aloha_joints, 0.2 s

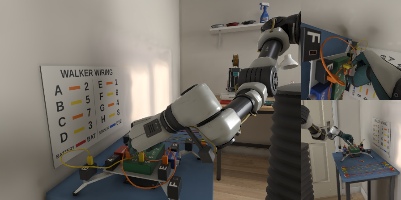R joints 52 -8 30 -60 -72 21, 639 -293 103, -30 -69 -66, 94 -33 -9, 10, tips 15 29 125, 15 65 125, 6 44 74, -10 40 66, -22 39 60. Torso joints 370. Base. Camera 903 97 324, -60 -78 -16, -79 61 -4
[0.915, -0.136, 0.526, -1.055, -1.248, 0.372, 0.10, 0.015, 0.029, 0.125, 0.015, 0.065, 0.125, 0.006, 0.044, 0.074, -0.010, 0.040, 0.066, -0.022, 0.039, 0.060, 0.370, 0.000, 0.000, 0.000]

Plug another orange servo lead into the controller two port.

[0.913, -0.129, 0.493, -1.061, -1.225, 0.402, 0.10, 0.015, 0.029, 0.125, 0.015, 0.064, 0.125, 0.006, 0.044, 0.074, -0.010, 0.040, 0.065, -0.021, 0.040, 0.059, 0.370, 0.000, 0.000, 0.000]
